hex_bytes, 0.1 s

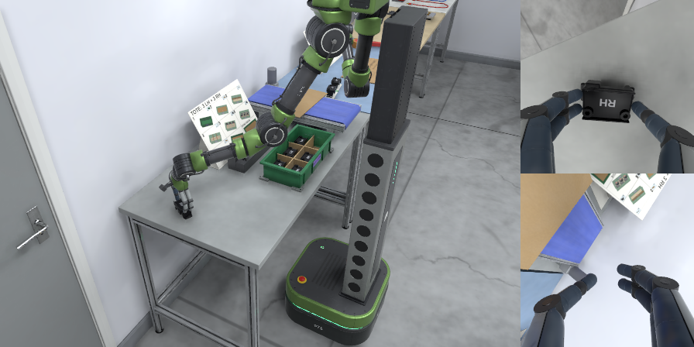R 241 837 2217, -87 47 15, -49 -76 -42, 28, tips 0 -23 146, 12 22 146, -12 22 146. L -330 1123 1373, -1 100 0, -58 0 81, 69, tips 0 44 145, 12 -43 147, -12 -43 147. Base. Camera 2032, -1 58 81, 100 1 0

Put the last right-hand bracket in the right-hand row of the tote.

800800800800800800C6A8008008008008008008008008008008008008008008009868007817EE8008527F48008327F4800800800
